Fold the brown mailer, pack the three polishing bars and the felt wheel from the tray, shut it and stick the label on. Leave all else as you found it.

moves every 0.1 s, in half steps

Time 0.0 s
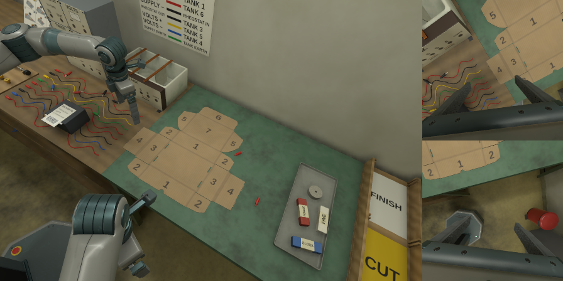C553 R465665279500600500561500421128e457610195 L434670406500600500561500421128e352615426

R498498501 L496498500
B500498501
B501493503
R497498499 B502486507
L501498497 B503478511
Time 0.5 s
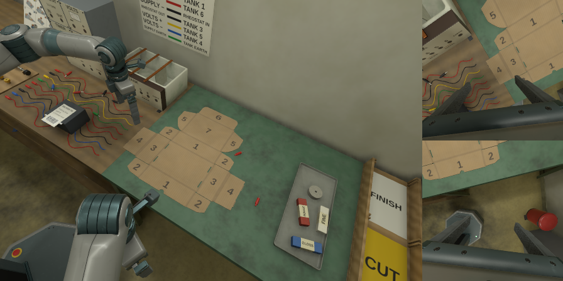C553 R467665278500600500562500422128e460610194 L434670405500600500562500422128e352615424

B504471514
B505465517
B506459520
R497498499 B507453523
B509447526
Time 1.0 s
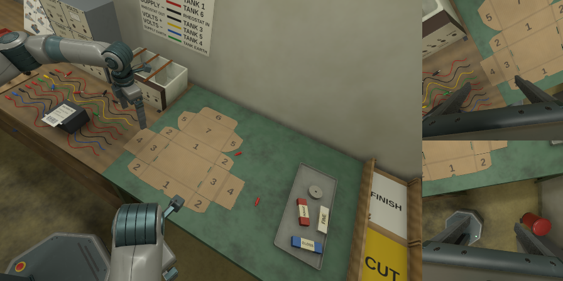C553 R483665275500600500568500427128e480610191 L441670398500600500568500427128e357615413

B510442528
B510438530
B510435532
B511432534
B512430535
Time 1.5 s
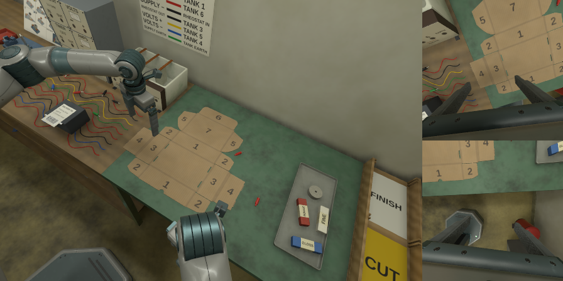C553 R508665271500600500576500435128e514610188 L452670390500600500576500435128e367615395

B512428535
B512427535
B512426536
B512427536
B512428535
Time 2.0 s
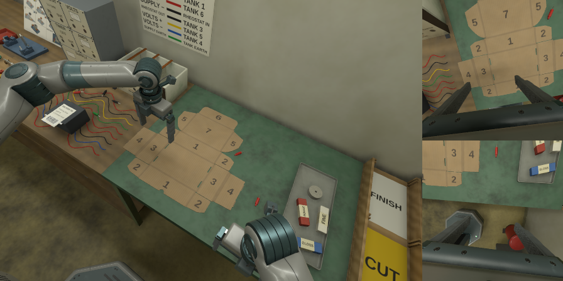C553 R538665271500600500584500446128e554610190 L467670381500600500584500446128e381615375

B511431534
B511433533
B510437532
B510440530
B509445527
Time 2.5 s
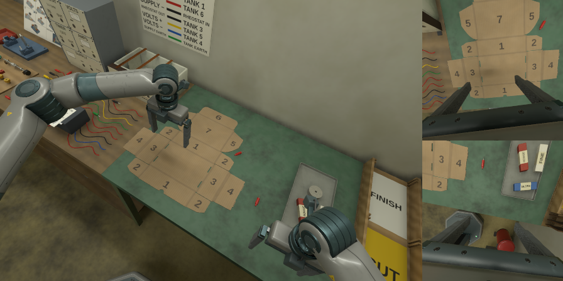C553 R563665275500600500590500456128e590610196 L480670376500600500590500456128e395615359

B508450524
B506456522
B506461519
B505468516
B504475512
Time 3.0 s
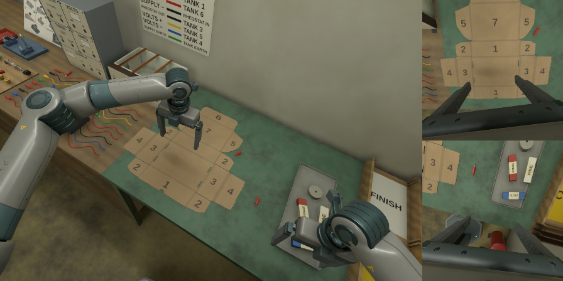C553 R579665278500600500593500462128e613610202 L488670373500600500593500462128e406615350

B502482509
B501488506
L495498498
hold
hold
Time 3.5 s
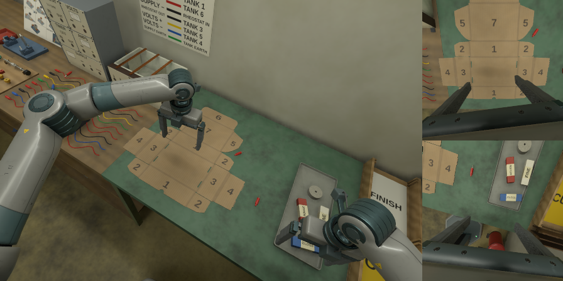C553 R581665279500600500593500464128e618610204 L489670372500600500593500464128e409615347

hold
hold
hold
hold
hold
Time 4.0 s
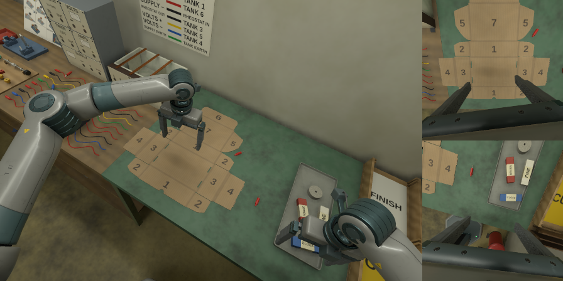C553 R581665279500600500593500464128e618610203 L490670372500600500593500464128e409615347

R491500504 L493500498
R464510523500502500500 L478510494499502498500
R430522545500504500500 L460520490499504498500
R402530562501506502500 L444530488499506498500
R387534573501506502500e474476618 L437534486499508498500
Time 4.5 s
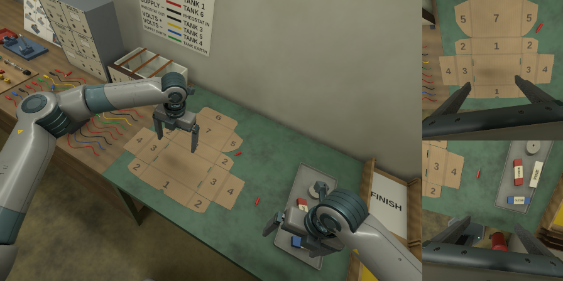C553 R571668286500600500592500462128e617608212 L484674371500600500592499462128e403617348

R385536573501506502500e467478623 L436534485499508498500
R387538573501506502500e461482625 L437532482499508496500
R387538573503506503500e455488625 L437532482499508496500
R387538573503506503500e450494625 L435534483499508496500
R385538573503506503500e442498626 L436534485499508498500
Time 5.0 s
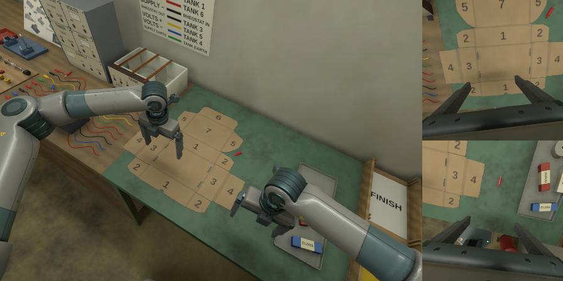C553 R549676301499600500591501458128e609604237 L471681368503600499590497456128e389622348

R388538575501508504500e437502624 L436536485497508499500
R388538575 L438536484497508499500
R388536575503506503500 L440538483
R387538573503506501500 L442540484499506498500
R387538573503506501500e418518608 L444544483499506498500
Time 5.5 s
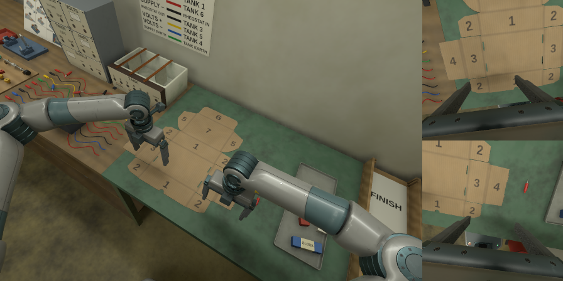C553 R527684317498600501588503453128e596605261 L459689365504600498588496452128e376627346

R390548569501506502500e414524603 L449548486
R395558567503506503500e416532593 L454552486
R410578559e422548585 L459556488
R425588549e437556568 L463554489
R452570530 L475540491
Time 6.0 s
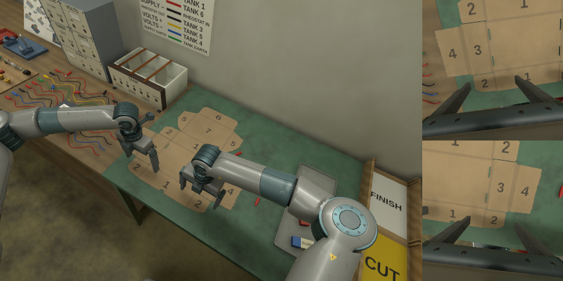C553 R508698330497600501587504451128e579611280 L450700363504600498587495451128e366633343

R475540514 L486522493
R493514505
hold
hold
R501498497500500500500
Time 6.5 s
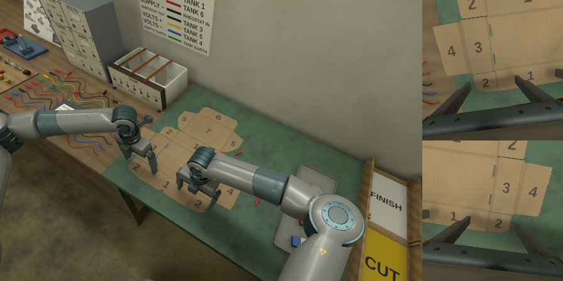C553 R506702331496600502587504451128e577615283 L449702363504600498587495451128e364634342

hold
hold
L501496497
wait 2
R499516498 L501514497
R500534500 L501530497
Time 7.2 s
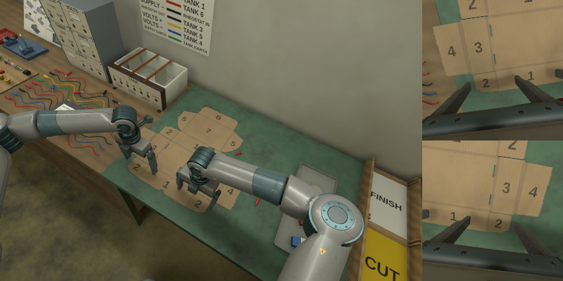C553 R506703331496600502587504451128e576615283 L449702363504600498587495451128e364634342

R500544500 L501542497
R502540499 L502540499e510514503
R501526497 L500526500e510508503
R501514497 L501512497
hold
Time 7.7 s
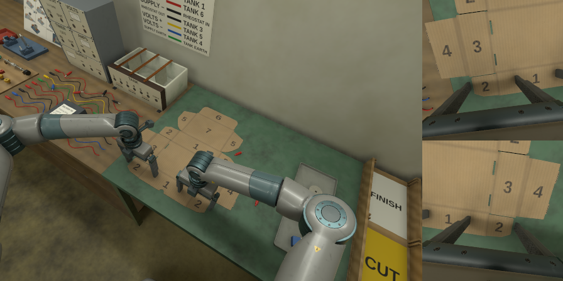C553 R506708331497600502587503451128e576619284 L449708363504600498587496451128e365637342

hold
R501506497 L501502497
R499504498 L503500497
R492504501 L510500492
R483500507 L516498487
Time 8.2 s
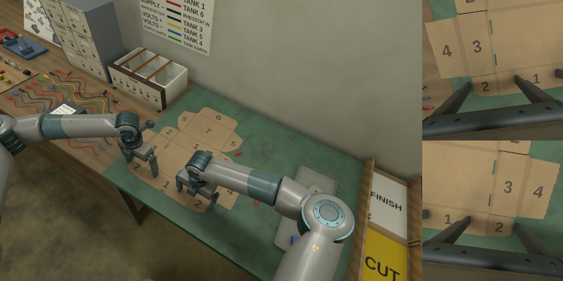C553 R506708331498600501587502451128e575619285 L450708363503600498587497451128e365637343

R483490507 L518488486
R485478506 L515474490
R489462504 L512460491
R487450505 L515450488
R481446507 L519448484
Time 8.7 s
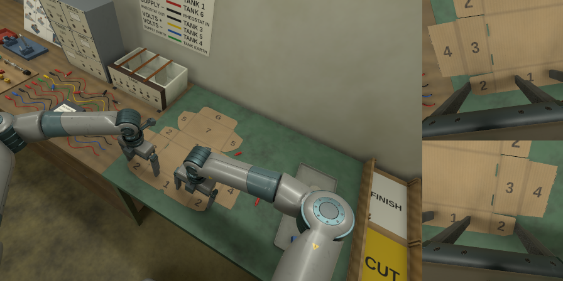C553 R504703332498600501587502451128e574616285 L451703362503600499587497451128e367635343

R476448510 L524448484
R471450514 L529452482
R473458513 L528460483
R499484498505500507500 L501484497498502494500
R528514483506500509500e545514472 L473514513495502493500
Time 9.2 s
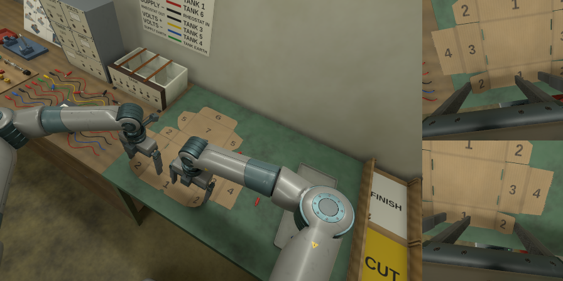C553 R501696334497600502587504451128e571612286 L454696360504600498587496451128e369631344

R538554476e551536471 L464552518
R528576483502500506500e535548484 L475574512
R504556494502500506500 L496556500498500494500
R487518505506500509500 L512518491497500493500
R478472511508500514500 L522472485495500487500
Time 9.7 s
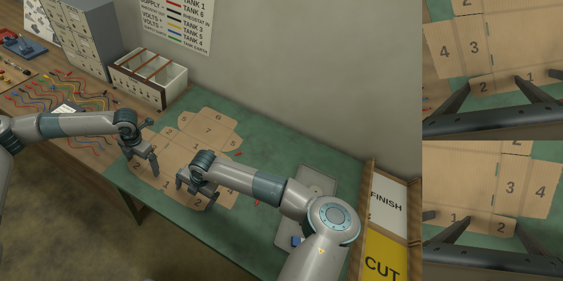C553 R504705333492600504587509451128e577618283 L451705362508600495586491451128e364637342

R475442512511500517500 L527442481491500482500e493480498
R467428515513500521500 L536428477489500478500e493478498
R461430520513500523496 L542430475487500477496
R459440521513500521500 L544440474487500479500
R459452522513500521478e507496495 L542452477488500481478
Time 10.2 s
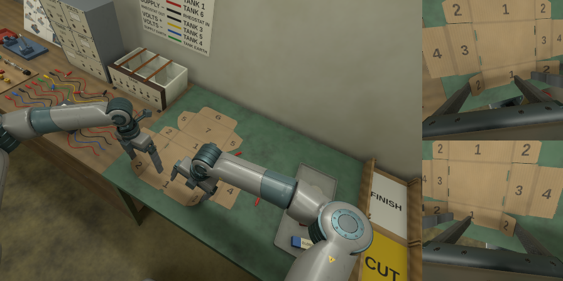C553 R497693336479597512584524452110e580617280 L458693358521597488584476452110e363634342

R459470521513500521500 L544470474490500480500
R457492521511500522475 L543492472489500478475
R459520521511500523500 L543520472486500475500
R461540522514500525478 L540540476486500475478
R470550516513500521500 L531550481488500481500
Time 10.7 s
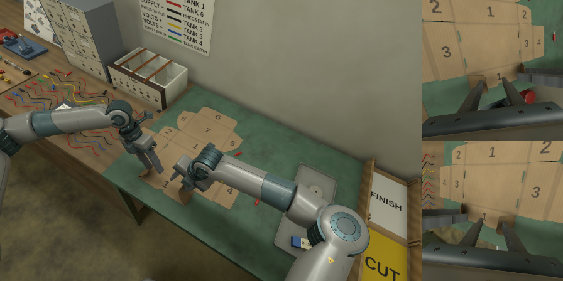C553 R489695341465592520580540455056e582621280 L466694354535591480579459455056e362638341

R478550511510500515494 L522550485492500486494
R485548506506500510500 L515546490496500491500
R488544503 L512544491497500493500
R494532500501500504500 L508530493
L505518496
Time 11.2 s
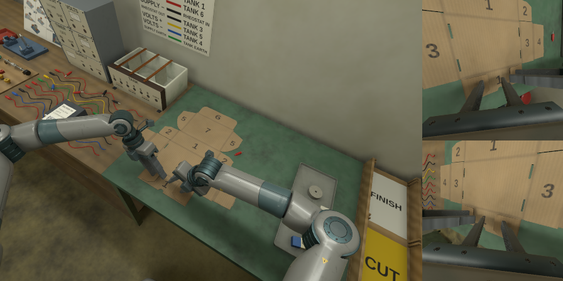C553 R486703342460589523577546456050e583630279 L469702352541588477577453456050e361645340

L503508497
R497510499501500502494 L503508497498500501494
hold
hold
hold
R494498500501500502500 L506496493499500498500
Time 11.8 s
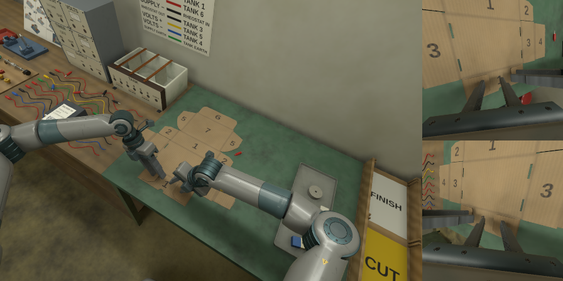C553 R487703342460589523577546456044e583631279 L468703352540589477577454456045e361645340

R494458500499500498500 L506458493500500500500
R500418504496500495503e488444507 L508418499504500505500
R524408523494500490500e482430509 L508406531507500512503
R557426540491500482515 L509426567511500517517
R588470560487500477500 L513470604513500523500
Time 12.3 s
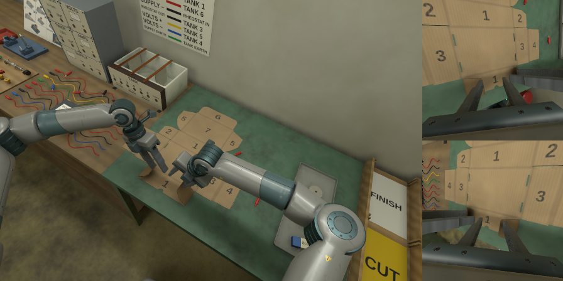C553 R489692345465591520580540455061e581621281 L470691356535591480579460455061e366638343

R606504577486500475517 L515504630514500525517
R615526584486500475500e476504516 L515524640515500526500e611480529
R618532587486500475516 L514532645515500526517
R619532584487500473500 L514532645517500526500
R617532585487500473534 L514532643517500526533
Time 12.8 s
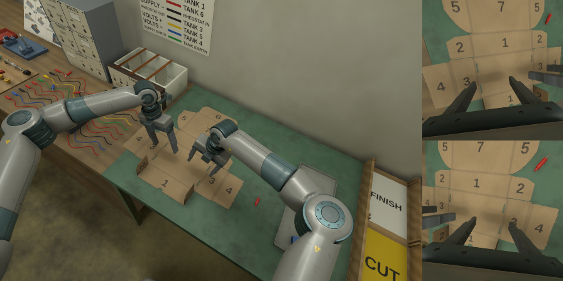C553 R511695362480598510585522452094e574621286 L473695384519597488585478452095e387634348

R614532582487500473500 L514534639517500526500
R611532579488500475500 L514532632517500526500
R584524559492500480500 L509524600514500520500
R551514531 L504512559
R521504511
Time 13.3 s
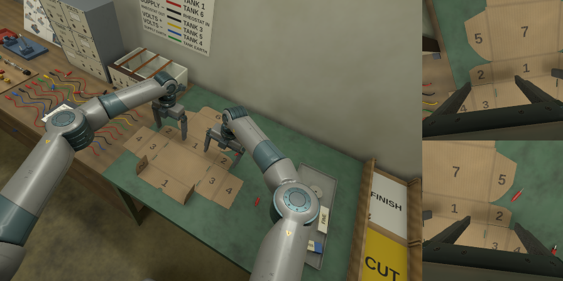C553 R531701376495600502587505451128e561625294 L476701407504600496587494450128e412633348

hold
hold
hold
R495500504500502500500 L497502508502500499500
R492502507500504500500 L494506513
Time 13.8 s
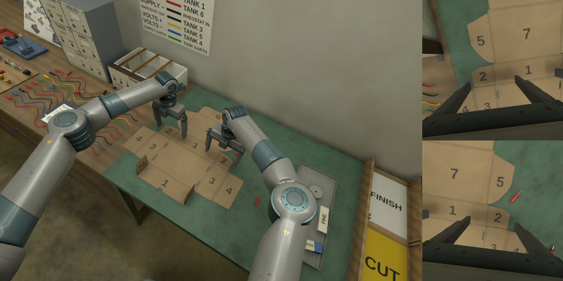C553 R532701377496600502587504451128e560625294 L475701409504600498587496450128e413633348

R493518505 L492522512502500499500e519508499
R498536501 L492538507
R503544497 L494544502
R501538497 L499538498
R492524501 L508524493
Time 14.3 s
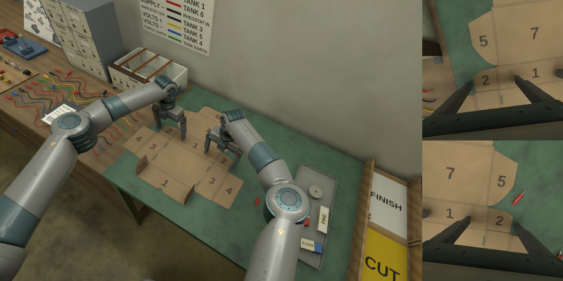C553 R531707378496600502586504449128e559629295 L474707411504600498587496450128e414635348

R483508507 L516510487
R481494507 L516492487
R485480506 L515480488
R491464504 L510464492
R490450502 L511450489
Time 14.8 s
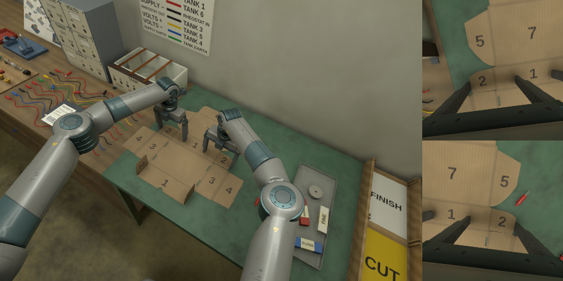C553 R529706379497600502586503449128e556628296 L476707410503600498587496450128e415635348

R484444502 L516444485
R477446507 L521446483
R472450511 L527450481
R475458512 L525458482
R500482496504500505500 L499484496499500496500
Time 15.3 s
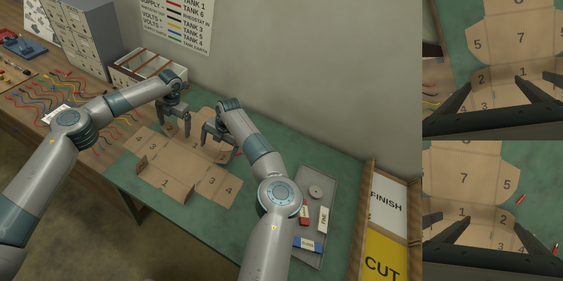C553 R526696381497600502586503449128e552624298 L479697408503600499587497450128e416630348

R529514480505500507500 L473512513497500493500
R539554474e556530478 L462552519
R527576481e532542488 L475574512
R504558494502500506500e506538500 L496558500496500495500
R487518505506500509500e499518503 L510518492495500493500
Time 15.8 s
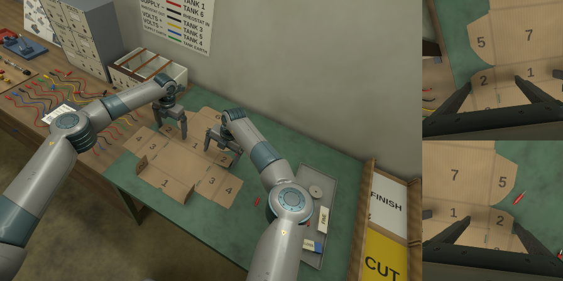C553 R530705378494600504586507449128e560628294 L475705410507600497586493450128e413636348

R478472511508500514500 L521472483493500488500
R474440510511500517500 L526440479492500484500
R468426512513500521500 L532428477490500480500e504474499
R462428517513500521496 L539430474489500478496
R459440521513500521500 L541440473487500479500
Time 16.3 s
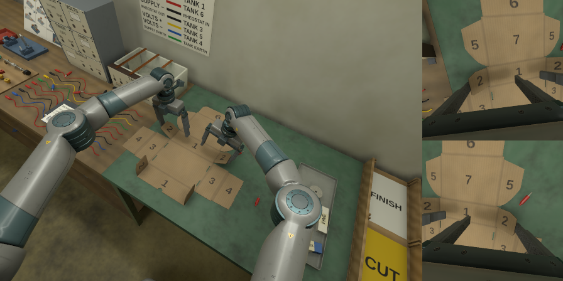C553 R525696381483598510584520450125e563625293 L480697407517598491585481451125e412633348

R459454522512500519477 L541452473487500479477
R459472522512500519500 L541472473488500481500
R457492521513500521476 L542494470489500478476
R457518521513500523500 L543520472489500477500
R461540520514500525478 L539540474486500475478
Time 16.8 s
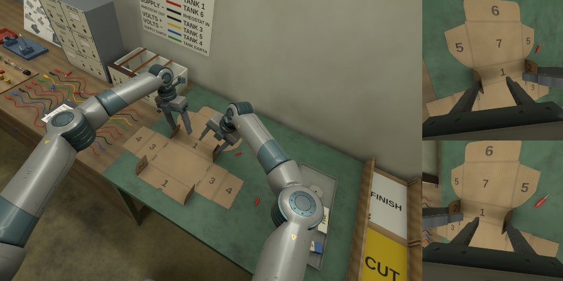C553 R517692386470594518581535453078e564626292 L488692402531594483581465453078e412634348

R469550514513500521500 L531550479487500479500
R478552511508500514494 L524550484492500486494
R483548507506500509500 L516548487496500491500
R485542506505500507500 L513542489497500493500
R490530502 L507530491
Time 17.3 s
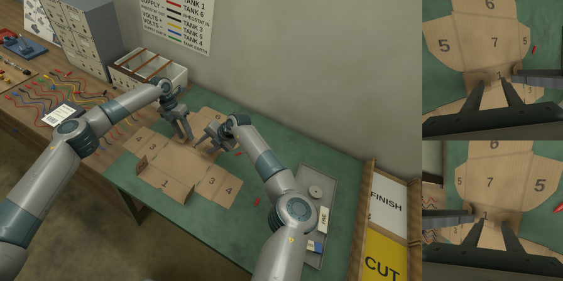C553 R512702389461589523577546455050e565636292 L493702400540589478577454455050e412643348

hold
R497512499501500502494 L504510494500500500494
hold
R492500501 L508500493
R492462501497500499500 L507462491499500503500
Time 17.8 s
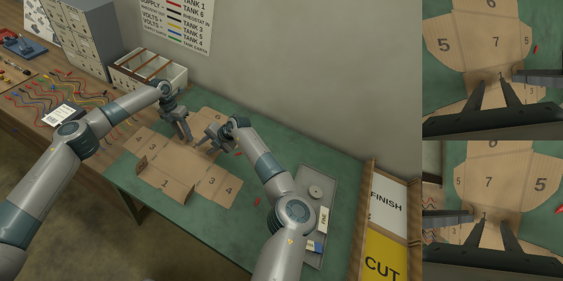C553 R512703389460589524577546455045e565637292 L493703400540589478577455455045e413643348

R490420496496500495500 L504420488502500506500e506450504
R484400470493500488500 L483400468507500512503e466436507
R482408432490500480516 L450408449512500519516
R496448398488500475500 L414448441513500523500
R519488380485500474533 L387488454514500525518
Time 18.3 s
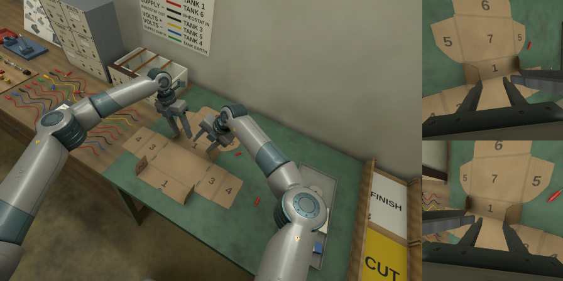C553 R509689382469593519580537453060e566624291 L488689394532593483581464453060e403634349

R551520379483500474500 L370520481512500525500
R574538383484500476516 L363540502513500527517e415498493
R588544386484500476500e561482454 L360544517512500525500e422500492
R594546385484500476534e561488452 L360544521512500525533e427500488
R594544385484500476500e555490455 L358542522512500525500
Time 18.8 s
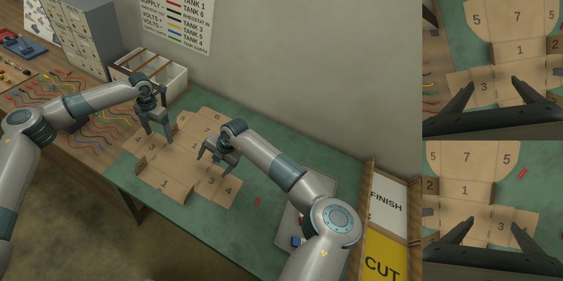C553 R522695359485598510585518450124e579619281 L462695394515599492586483451124e383633347

R591544389484500476500 L362542522514500525500
R568532417 L396532515
R540520450492500490500 L441518508506500510500
R515506479
hold
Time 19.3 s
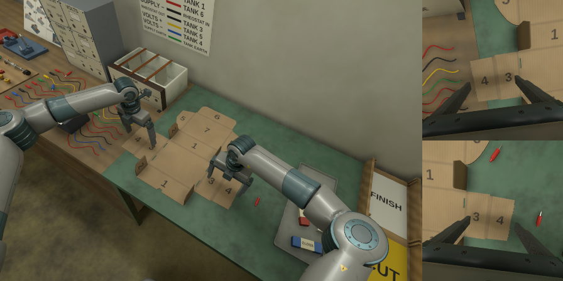C553 R534701344496600503586505449128e587618274 L443701397505600499587495450128e373633345

hold
hold
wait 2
R500496496 L500496496
hold
hold
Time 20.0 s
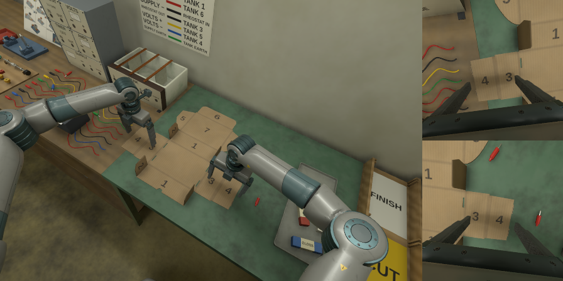C553 R534701344496600502586504449128e587618275 L443701397504600499587496450128e373633345

hold
hold
R498520494500498500500 L497516493498502501500
R497540493 L494534490
R497548493 L494544490
R499540496502498499500 L497540493
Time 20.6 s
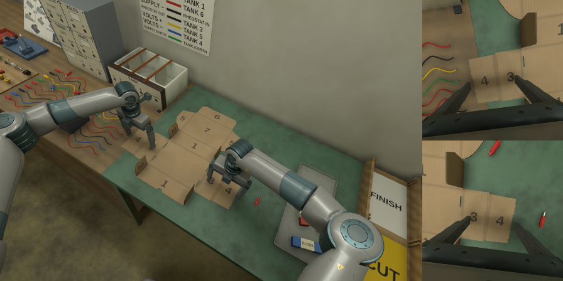C553 R534706343496600502586504450128e587620275 L442706396504600498586496450128e372636345

R490524502 L507524491
R483510505 L516508487
R483494507 L516490487
R485480506501500502500 L513476490
R489462504 L509460494
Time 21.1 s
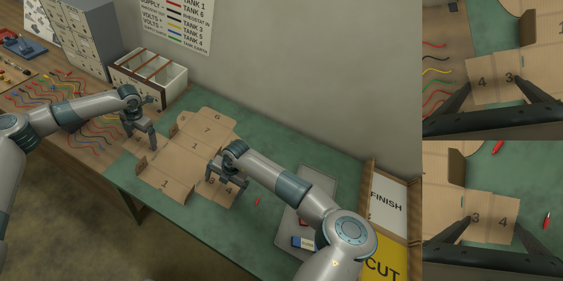C553 R532707344497600502587503450128e585622277 L444707395503600498587497450128e373637345

R485446506 L513446490
R480440508 L522442485e515472505
R472442511 L529442482
R465448516 L536448477
R467458515 L533458480
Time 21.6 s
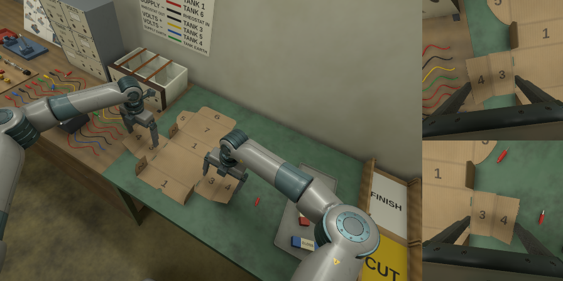C553 R529697346498600502587503450128e583616278 L447696393502600499587497450128e375631346

R497484499504500505500e506494493 L503486497496500495500
R531518481505500507500e536514471 L468520517494500491500
R544560474e545540467 L458560523
R531580481502500506500e529550482 L469580514
R506562493500500500500 L494562500502500499500
